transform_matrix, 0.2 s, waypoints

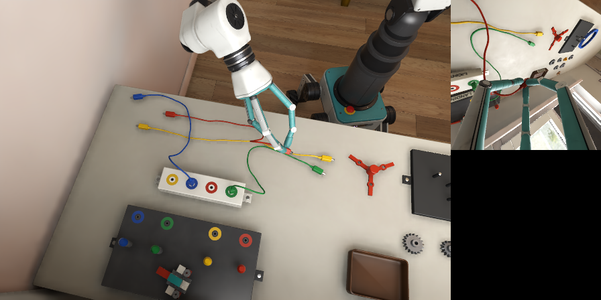R 440 -503 932, 63 41 -66, 38 58 72, 8, tips 0 -13 199, 6 4 197, -11 6 199. Base. Camera 690 -656 1556, -38 3 -93, 11 99 -1
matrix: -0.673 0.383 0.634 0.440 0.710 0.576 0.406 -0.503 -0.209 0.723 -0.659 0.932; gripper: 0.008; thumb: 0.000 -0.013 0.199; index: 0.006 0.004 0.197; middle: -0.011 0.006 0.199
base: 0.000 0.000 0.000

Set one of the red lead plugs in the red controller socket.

matrix: -0.678 0.232 0.698 0.468 0.439 0.889 0.131 -0.624 -0.590 0.395 -0.704 0.937; gripper: 0.000; thumb: 0.000 -0.008 0.197; index: 0.004 0.003 0.197; middle: -0.005 -0.001 0.196
